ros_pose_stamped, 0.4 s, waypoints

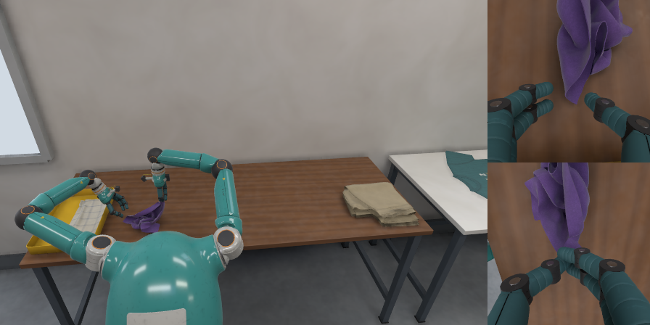R 474 64 949, 0 0 -100, 100 1 0, 0, tips 0 -7 144, 12 -5 143, -12 4 148. L 502 275 863, -2 -49 -87, -100 9 -3, 36, tips 0 27 145, 12 -26 147, -12 -26 146. Base. Camera -756 -212 1877, 85 -8 -52, -9 -100 0
right_pose: {position: {x: 0.4737, y: 0.0639, z: 0.9493}, orientation: {x: -0.704, y: -0.710, z: -0.003, w: 0.001}}
right_gripper: {position: 0.0000}
right_thumb: {thumb_x: 0.0000, thumb_y: -0.0066, thumb_z: 0.1443}
right_index: {index_x: 0.0115, index_y: -0.0045, index_z: 0.1427}
right_middle: {middle_x: -0.0115, middle_y: 0.0035, middle_z: 0.1476}
left_pose: {position: {x: 0.5024, y: 0.2747, z: 0.8631}, orientation: {x: 0.651, y: -0.715, z: 0.182, w: 0.179}}
left_gripper: {position: 0.0363}
left_thumb: {thumb_x: 0.0000, thumb_y: 0.0273, thumb_z: 0.1454}
left_index: {index_x: 0.0115, index_y: -0.0261, index_z: 0.1465}
left_middle: {middle_x: -0.0115, middle_y: -0.0260, middle_z: 0.1462}
base: {forward: 0.0000, left: 0.0000, turn_left: 0.000}

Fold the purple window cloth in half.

right_pose: {position: {x: 0.4733, y: 0.0632, z: 0.9504}, orientation: {x: -0.704, y: -0.710, z: -0.002, w: 0.001}}
right_thumb: {thumb_x: 0.0000, thumb_y: 0.0164, thumb_z: 0.1303}
right_index: {index_x: 0.0115, index_y: -0.0149, index_z: 0.1362}
right_middle: {middle_x: -0.0115, middle_y: -0.0193, middle_z: 0.1347}
left_pose: {position: {x: 0.5029, y: 0.2586, z: 0.8351}, orientation: {x: 0.652, y: -0.708, z: 0.188, w: 0.195}}
left_gripper: {position: 0.0365}
left_thumb: {thumb_x: 0.0000, thumb_y: 0.0273, thumb_z: 0.1455}
left_index: {index_x: 0.0115, index_y: -0.0262, index_z: 0.1465}
left_middle: {middle_x: -0.0115, middle_y: -0.0259, middle_z: 0.1462}
